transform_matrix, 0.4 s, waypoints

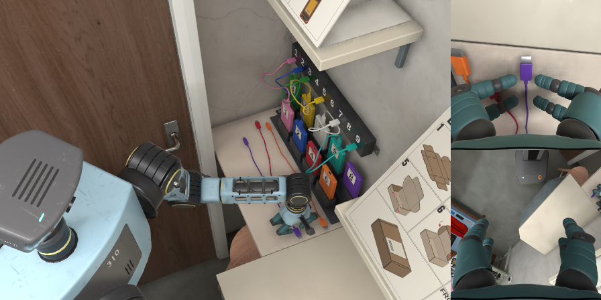R 331 -81 565, 0 0 -100, 0 100 0, 112, tips 19 -66 131, 19 66 131, -19 66 131, -19 -66 131. L 306 487 0, -2 1 -100, -59 -81 0, 22, tips 19 19 109, 19 -19 109, -19 -18 109, -19 19 109. Base. Camera 502 -124 1240, -34 50 -80, 87 49 -6
right matrix: -1.000 0.000 -0.002 0.331 0.000 1.000 -0.002 -0.081 0.002 -0.002 -1.000 0.565; gripper: 0.112; thumb: 0.019 -0.066 0.131; index: 0.019 0.066 0.131; middle: -0.019 0.066 0.131; ring: -0.019 -0.066 0.131
left matrix: 0.808 -0.588 -0.018 0.306 -0.588 -0.809 0.015 0.487 -0.023 -0.001 -1.000 0.000; gripper: 0.022; thumb: 0.019 0.019 0.109; index: 0.019 -0.019 0.109; middle: -0.019 -0.018 0.109; ring: -0.019 0.019 0.109
base: 0.000 0.000 0.000

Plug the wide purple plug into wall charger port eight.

right matrix: -1.000 0.000 -0.002 0.330 0.000 1.000 -0.002 -0.082 0.002 -0.002 -1.000 0.565
left matrix: 0.808 -0.589 0.025 0.306 -0.588 -0.808 -0.015 0.486 0.029 -0.002 -1.000 -0.013; middle: -0.019 -0.019 0.109
